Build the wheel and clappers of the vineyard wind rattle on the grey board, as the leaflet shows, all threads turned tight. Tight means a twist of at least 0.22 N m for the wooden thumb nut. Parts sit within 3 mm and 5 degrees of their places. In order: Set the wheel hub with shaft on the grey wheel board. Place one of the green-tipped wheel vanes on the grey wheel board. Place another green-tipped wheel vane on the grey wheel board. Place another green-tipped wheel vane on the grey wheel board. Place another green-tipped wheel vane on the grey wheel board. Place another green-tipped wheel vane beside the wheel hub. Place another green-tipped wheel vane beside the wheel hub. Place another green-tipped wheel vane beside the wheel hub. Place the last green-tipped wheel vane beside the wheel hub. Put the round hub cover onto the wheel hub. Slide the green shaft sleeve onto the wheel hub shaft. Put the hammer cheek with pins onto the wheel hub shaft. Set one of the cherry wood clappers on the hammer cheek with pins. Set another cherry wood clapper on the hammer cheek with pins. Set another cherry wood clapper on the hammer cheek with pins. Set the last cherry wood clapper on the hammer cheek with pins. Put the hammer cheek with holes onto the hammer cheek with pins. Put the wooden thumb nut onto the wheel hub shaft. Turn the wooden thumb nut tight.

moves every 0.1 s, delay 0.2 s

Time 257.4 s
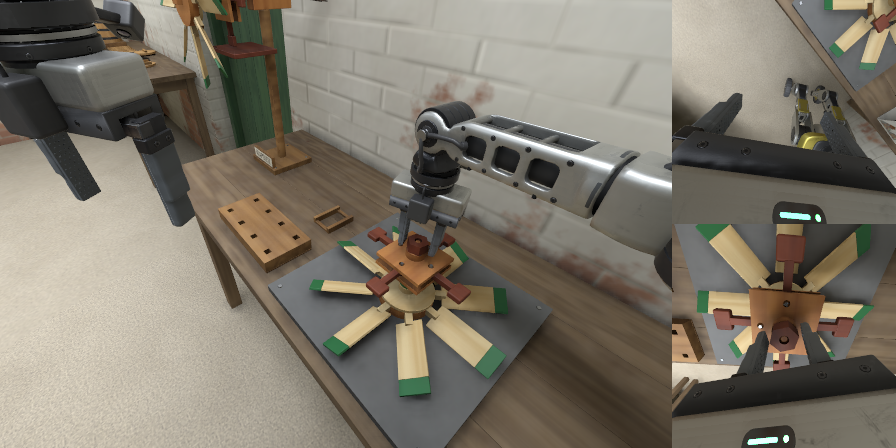C539 R536589353500600501583500444046e569530289 L450539314500600500594500466110e388490278

R500474500
R500470500
R500471500
R499474500500500500524
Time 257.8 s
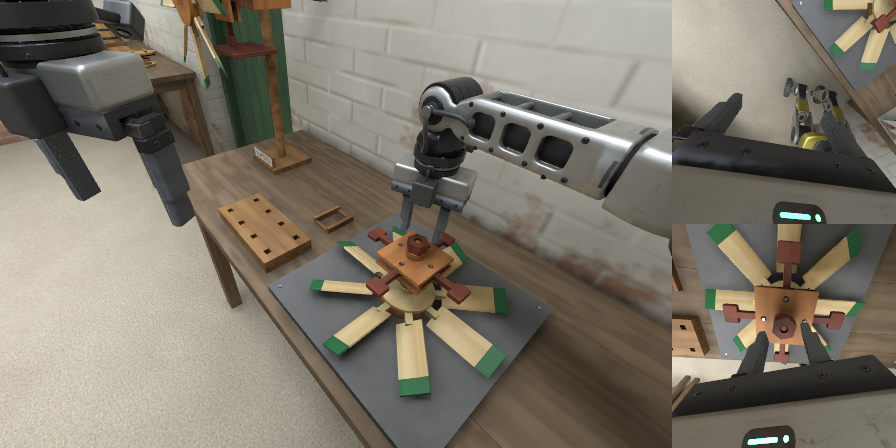C539 R536580353500600501583500444046e570527289 L450539314500600500594500466110e388490278

R500481500
R500489500
R500495500
hold
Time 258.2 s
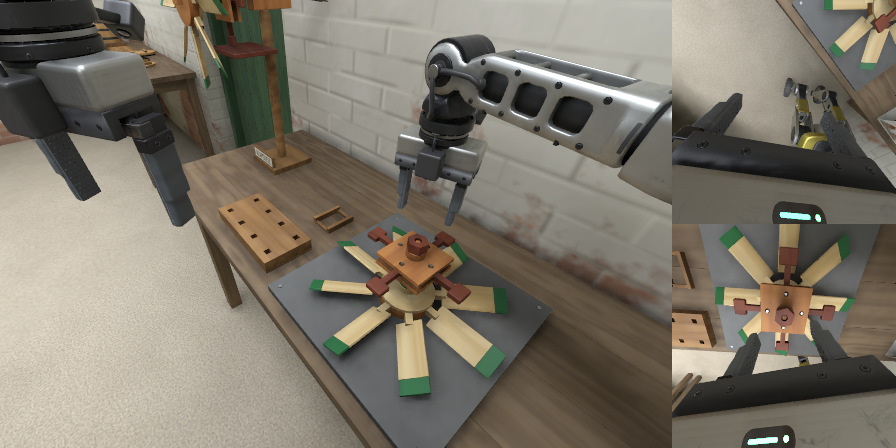C539 R536570353500600501583500444070e569521289 L450539314500600500594500466110e388490278

hold
hold
hold
hold
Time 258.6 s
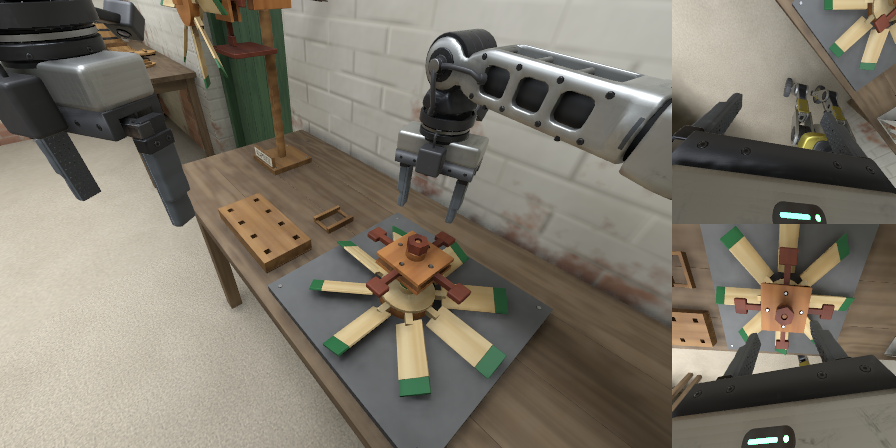C539 R536569353500600501583500444070e569520289 L450539314500600500594500466110e388490278

hold
hold
hold
hold
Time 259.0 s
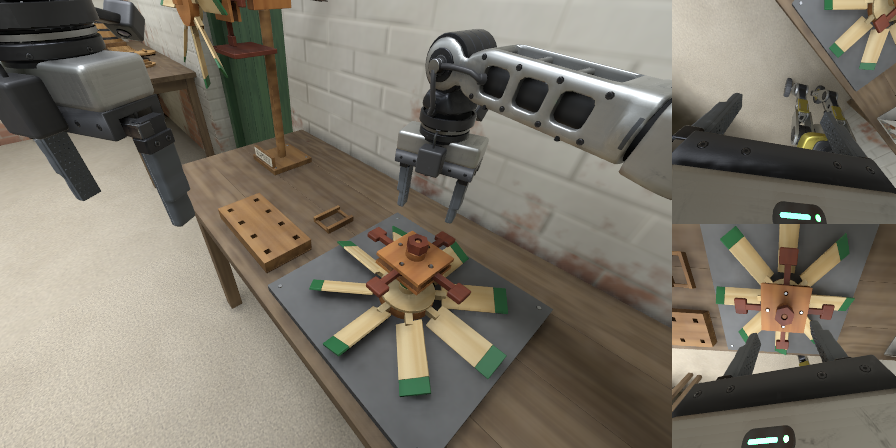C539 R536569353500600501583500444070e569520289 L450539314500600500594500466110e388490278

hold
hold
hold
hold
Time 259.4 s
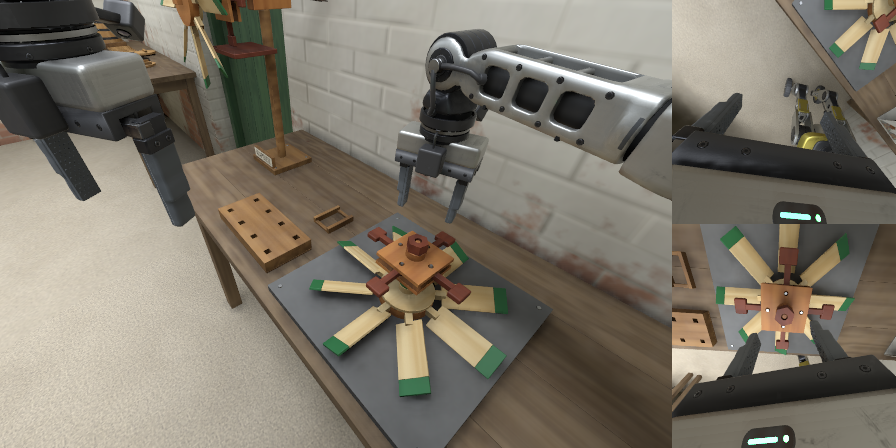C539 R536569353500600501583500444070e569520289 L450539314500600500594500466110e388490278

done
